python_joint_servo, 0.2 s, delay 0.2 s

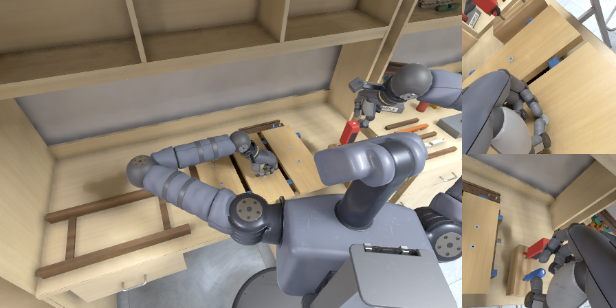R joints 146 35 -87 116 -70 95 -98, 360 -81 1135, 0 0 -100, 100 0 0, 10, tips 18 29 106, 18 65 108, 6 43 74, -10 40 66, -22 39 59. L joints 94 72 -95 135 93 -52 -4, 377 163 838, -1 0 -100, -41 91 0, 0, tips 17 -34 107, 19 -54 108, 6 -43 69, -10 -41 61, -21 -40 55. Torso joints 533. Base. Camera -271 243 1624, 69 5 -72, 8 -100 1
right.servo_j([2.540, 0.617, -1.521, 2.030, -1.230, 1.660, -1.705])
right.gripper.move(0.010)
right.move_thumb(0.018, 0.029, 0.106)
right.move_index(0.018, 0.065, 0.108)
right.move_middle(0.006, 0.043, 0.074)
right.move_ring(-0.010, 0.040, 0.066)
right.move_little(-0.022, 0.039, 0.059)
left.servo_j([1.648, 1.253, -1.658, 2.358, 1.623, -0.900, -0.063])
left.gripper.move(0.000)
left.move_thumb(0.017, -0.034, 0.107)
left.move_index(0.019, -0.054, 0.108)
left.move_middle(0.006, -0.043, 0.069)
left.move_ring(-0.010, -0.041, 0.061)
left.move_little(-0.021, -0.040, 0.055)
torso.move(0.533)
base.move(0.000, 0.000, 0.000)

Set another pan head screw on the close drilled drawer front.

right.move_thumb(0.017, 0.029, 0.106)
right.move_little(-0.021, 0.039, 0.059)
left.servo_j([1.649, 1.254, -1.658, 2.358, 1.622, -0.900, -0.063])
left.gripper.move(0.008)
left.move_thumb(0.017, -0.030, 0.107)
left.move_index(0.018, -0.063, 0.108)
left.move_middle(0.006, -0.042, 0.072)
left.move_ring(-0.010, -0.041, 0.063)
left.move_little(-0.021, -0.039, 0.057)
